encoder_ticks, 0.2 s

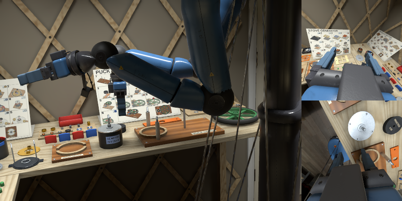R joints -29 18 89 0 -107 -8, 485 6 162, 0 1 -100, 60 -80 -1, 56. L joints 25 -17 137 1 -43 -2, 479 399 380, 89 40 -22, 41 -91 -1, 94. Torso joints 834. Base. Camera -305 978 531, 54 -80 -26, -84 -54 -7
1723,2255,3064,2053,827,1952,56,2333,1857,3608,2060,1561,2030,94,834,0,0,2048

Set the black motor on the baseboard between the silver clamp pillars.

1750,2251,3058,2078,846,1870,56,2315,1859,3605,2086,1518,1976,56,833,0,0,2048
